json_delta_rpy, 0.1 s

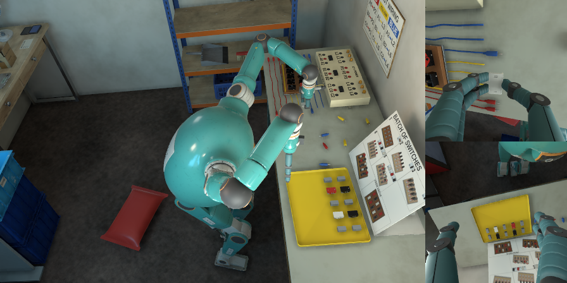R 320 -190 1153, 0 0 -100, 0 100 0, 126, tips 0 -75 146, 12 74 147, -12 74 147. L 391 386 903, -2 17 -99, 14 -98 -17, 17, tips 0 16 144, 12 -18 146, -12 -18 146. Base. Camera 315 -1017 2188, -20 64 -74, 98 17 -12

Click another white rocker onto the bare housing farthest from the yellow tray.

{"left": {"position": {"x": -6.2, "y": 26.8, "z": -0.1}, "rotation": {"roll": 0.4, "pitch": 0.0, "yaw": -0.3}, "grip": 0.02}}
